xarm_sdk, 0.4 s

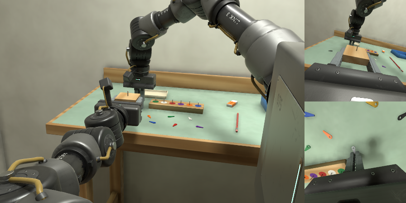R 503 -639 832, 0 -2 -100, 100 6 0, 4. L 464 -405 931, 10 -99 0, -99 -10 0, 59. Camera 204 319 1193, 24 -92 -32, -96 -26 3
right.set_servo_cartesian([502.9, -638.5, 832.2, 180.0, 1.1, 93.3])
right.set_gripper_position(32)
left.set_servo_cartesian([464.4, -404.6, 931.0, 62.2, -90.0, 33.7])
left.set_gripper_position(457)

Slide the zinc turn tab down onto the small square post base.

right.set_servo_cartesian([503.5, -638.8, 840.8, 180.0, 1.1, 93.2])
right.set_gripper_position(42)
left.set_servo_cartesian([464.7, -404.8, 930.9, 54.5, -89.9, 41.4])
left.set_gripper_position(363)
